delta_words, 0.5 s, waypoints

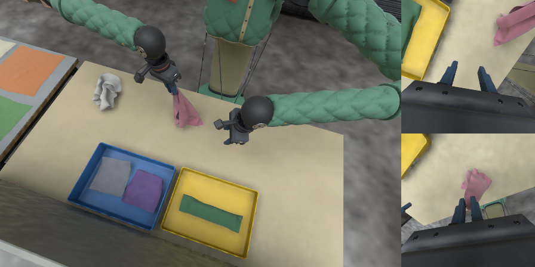R -87 588 433, 21 98 -7, -77 21 60, 13. L 123 628 265, -22 97 8, 4 -7 100, 48. Base. Camera 847, 3 92 40, 100 -4 0

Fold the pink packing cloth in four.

R left 47 down 51 away 18 tipright 1 close 6 L left 12 down 10 near 4 tipnear 1 ccw 3 tipright 3 close 3 B500500500
